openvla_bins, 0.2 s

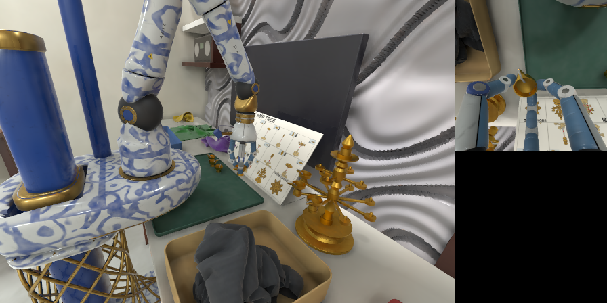R 45 47 692, -6 95 31, 11 -30 95, 29, tips 0 -36 147, 14 9 148, -13 9 147. Base. Camera 1255, 4 -92 -39

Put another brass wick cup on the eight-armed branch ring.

155 131 94 133 111 120 26 128 128 128 128 128 128 128 128 128 128 128 128
